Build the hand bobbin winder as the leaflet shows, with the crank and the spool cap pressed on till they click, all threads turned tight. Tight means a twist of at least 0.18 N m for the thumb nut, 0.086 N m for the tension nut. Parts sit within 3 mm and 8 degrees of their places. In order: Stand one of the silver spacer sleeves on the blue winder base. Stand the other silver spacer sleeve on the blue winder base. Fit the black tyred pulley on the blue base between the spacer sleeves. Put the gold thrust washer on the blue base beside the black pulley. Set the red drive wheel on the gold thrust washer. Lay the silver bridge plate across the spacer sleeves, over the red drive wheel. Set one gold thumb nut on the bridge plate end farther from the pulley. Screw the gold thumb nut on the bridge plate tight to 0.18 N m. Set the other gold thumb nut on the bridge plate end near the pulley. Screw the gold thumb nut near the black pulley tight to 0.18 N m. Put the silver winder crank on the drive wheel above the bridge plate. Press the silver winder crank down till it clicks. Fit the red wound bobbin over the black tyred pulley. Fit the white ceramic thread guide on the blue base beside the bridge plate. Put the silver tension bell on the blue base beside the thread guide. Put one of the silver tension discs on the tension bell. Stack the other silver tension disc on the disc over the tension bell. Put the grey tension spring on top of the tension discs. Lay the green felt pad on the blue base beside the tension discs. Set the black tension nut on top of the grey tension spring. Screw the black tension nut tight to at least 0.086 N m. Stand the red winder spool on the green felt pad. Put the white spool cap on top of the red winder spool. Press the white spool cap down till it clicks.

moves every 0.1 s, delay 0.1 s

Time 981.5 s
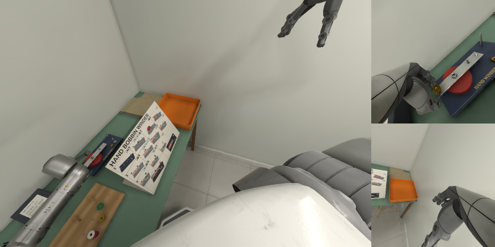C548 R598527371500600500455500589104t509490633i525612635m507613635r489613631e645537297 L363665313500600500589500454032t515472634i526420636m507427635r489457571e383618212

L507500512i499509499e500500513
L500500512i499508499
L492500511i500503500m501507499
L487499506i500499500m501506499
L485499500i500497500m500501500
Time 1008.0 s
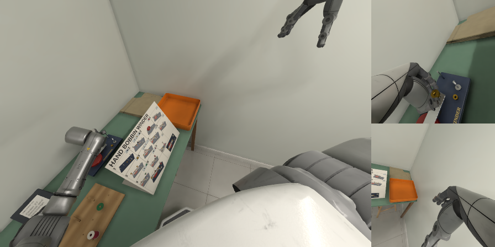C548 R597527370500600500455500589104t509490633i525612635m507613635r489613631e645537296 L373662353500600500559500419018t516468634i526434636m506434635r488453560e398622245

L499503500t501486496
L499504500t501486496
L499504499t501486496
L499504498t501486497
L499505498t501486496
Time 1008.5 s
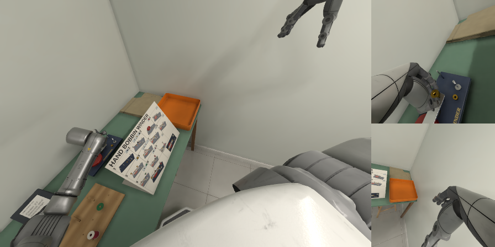C548 R597527370500600500455500589104t509490633i525612635m507613635r489613631e645537296 L373663354500600500559500419018t516468634i526435635m506434635r488453560e399622246

L500503499t501486496
Lt501485496m500504499
Lt501485496
Lt501485496
Lt501487496
Lt501488497i499506499m500503499
L500499498501500500500t500489497
Lt500489498
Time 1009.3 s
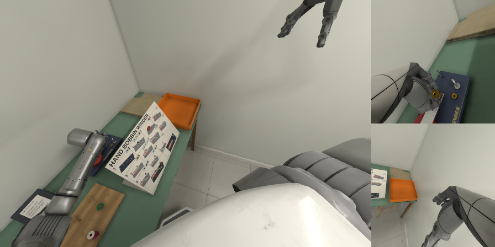C548 R597527371500600500455500589104t509490633i525612635m507613635r489613631e645537296 L373665353500600500559500419018t515468634i526435635m507434635r488453560e399623246

L499500499500504500500t500491498m500502499
L499500499500523500500t500493498i499505498
L500500499500540500500t500494499i499504499m500501500r500501501
L499500498501535500500t500495499i499503499m501500500r501501502
L499499498501521499500t500494499i499504499m500501500r501502503
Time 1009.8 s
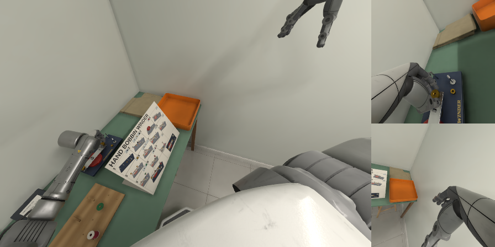C548 R597527370500600500455500589104t509490633i525612635m507613635r489613631e645537296 L373665354499600500521501402019t515469634i526434636m507433635r489454561e389617241

L499499499500509499500t500494499i499504499
L500500499t500495499i499504499m500501500
Li499503499r500500501
Lt500496499r500500502
Lt500497500i500502500m500500499
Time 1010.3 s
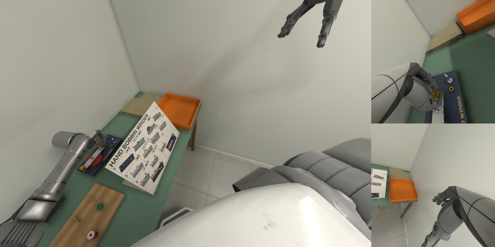C548 R598528371500600500455500589104t509490633i525612635m507613635r489613631e645537296 L373665353500600500513500401019t515469634i526434636m507433636r489455564e387615241

L499500499500501500500t500499500i500501500m499500500r500500499
Lt500501500i500501500m499500500
Li500499500m500499501
L500500499500496500500t500501500m501499500e500501501
L500500498500477500500t500501500i500499500m501498500e516513503
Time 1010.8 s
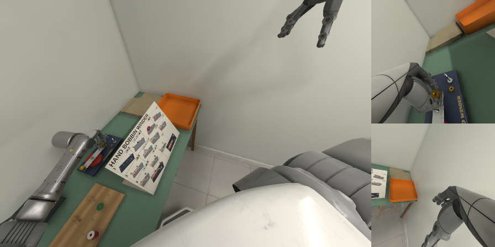C548 R597527370500600500455500589104t509490633i525612635m507613635r489613631e645537296 L373665353500600500515500401022t515471635i526433636m507432636r489455563e387615241

L499499498500456500500t500503500i500497500m500497500
L500499499500446500500t499504500i499495500m500496500
L501499499500445501500t500502500i499496499
L501499499500444501500t500499500i500496500m500497500r500501504
L501500499500446501500i500498500r500501506e532492543
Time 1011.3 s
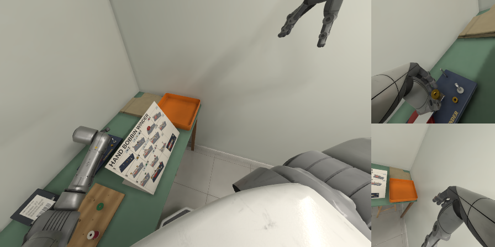C548 R598527371500600500455500589104t509490633i525612635m507613635r489613631e645537296 L372665353501600501582499443030t514474635i525428636m507428636r489455563e403624249

L501500499499458502500r500501506e515485536
L499499499499472502500r500500504
L499499498499486501500i500501500
hold
Lr500500501
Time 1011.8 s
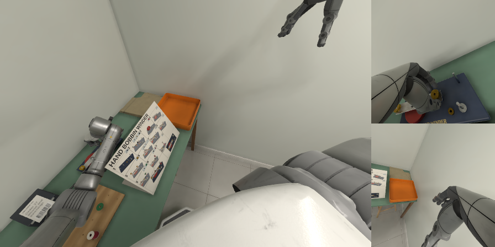C548 R597527370500600500455500589104t509490633i525612635m507613635r489613631e645537296 L372665353500600501600500496030t515472635i525427636m507426636r489456571e413620263

hold
L500499499t501497500i500504500m500503500
Lt501494500i500506500m500506500
Lt501497499i500503499m500503499
Lt501490497i500505498m500504498r500500499
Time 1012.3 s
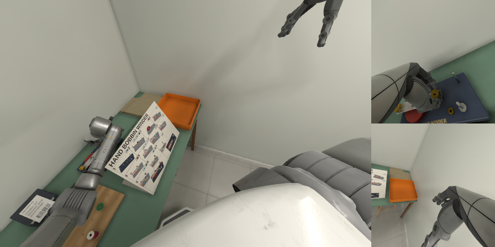C548 R597527370500600500455500589104t509490633i525612635m507613635r489613631e645537296 L373665353500600500600500495022t515469635i525431636m507431636r489456571e413620264

Lt502483495i499508497m500506497r500500497
Lt502476492i498512496m499510496
L499499499500504500500t503468487i497516494m499513494r500500497
L499499499500523500500t503469488i498515495r500500497
L498499499500543500500t503471488m500511495r500500497
L498498498501553500500t502472490i498513496m500510496r500500497e462504458
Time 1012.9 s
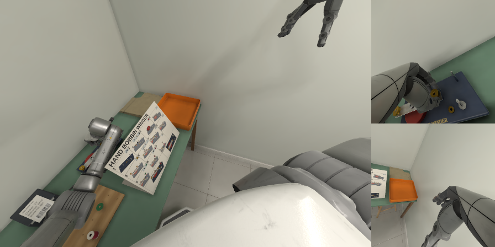C548 R597527370500600500455500589104t509490633i525612635m507613635r489613631e645537296 L373665353500600500598500482017t516466634i525433635m506433634r489456567e411621260

L498499499501555499500t502475491i498511497m500509497r500499497
L499499499501555499500t502478492i498510497m500508497r500499497
L499499499501551500500t501481494i498508498m500506498r500499497
L499499499501532500500t500485496i498506498m500504498
L499498499501512499500t500488497i499505499m500503499r500499498
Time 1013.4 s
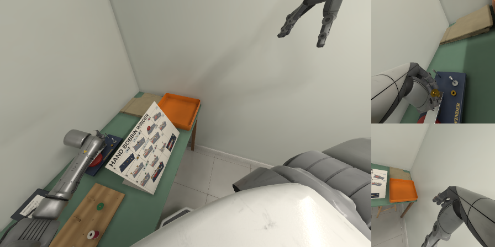C548 R597527371500600500455500589104t509490633i525612635m507613635r489613631e645537296 L373665353498600500535500406018t516467634i526433635m506433634r489455562e389617242

Lt500489497i499504498m500502499
Lt500490497r499499499
Lt500492498i499503499m500501499
Lt500498500i500501500m500501500r500500501
Lt500501500i500500501m500501500r501501501
Lm500499500
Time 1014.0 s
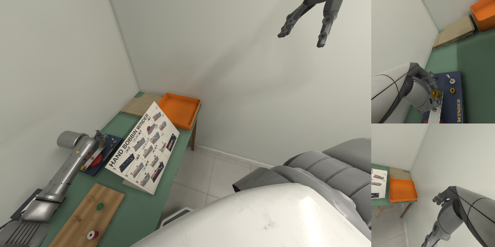C548 R598527370500600500455500589104t509490633i525612635m507613635r489613631e645537296 L373665353500600500530500405020t515469634i526432636m506432635r489454561e388617241

L499500499500496500500i500499500
L500500499500477499500t500501500m500498500e516510509
L500500499500457500500t500502500i500496500m500497500
L500499499500447500500t499503500i500496500
L501499499500447501500i500497500
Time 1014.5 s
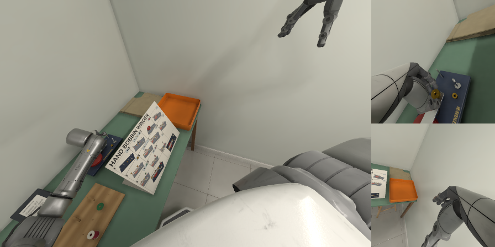C548 R598527371500600500455500589104t509490633i525612635m507613635r489613631e645537296 L372665353501600501574499433027t515472634i526428636m506429634r490455561e400622248

L502500499500458501500t500501500i500498500r500501503
L501500498499473502500m500499501r500501506
L497499491499486501500m500498501r500501506
L495498486t500499500r500501506
L496499489e495501494
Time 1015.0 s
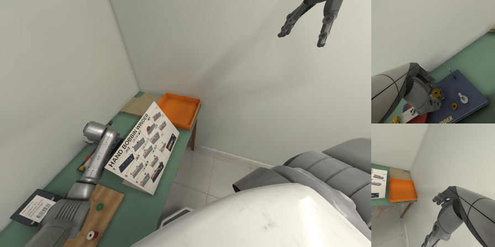C548 R597527370500600500455500589104t509490633i525612635m507613635r489613631e645537296 L372665351500600501596500472029t515473634i526427636m506427635r490456567e409623256

L499499495r500500503
hold
hold
L507499500
L513499500
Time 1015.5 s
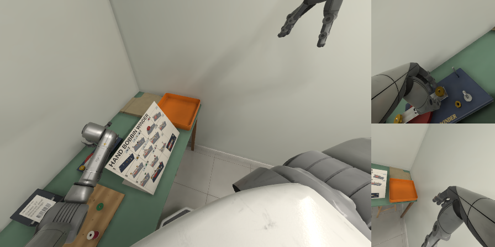C548 R597527370500600500455500589104t509490633i525612635m507613635r489613631e645537296 L372665349500600500596500472029t515472634i526427636m506427635r490456571e408623254

L512499504
L508499509i500505499
L505500512i499508498
L503500513i499509498m501501500
L496499512i499507498m501504499
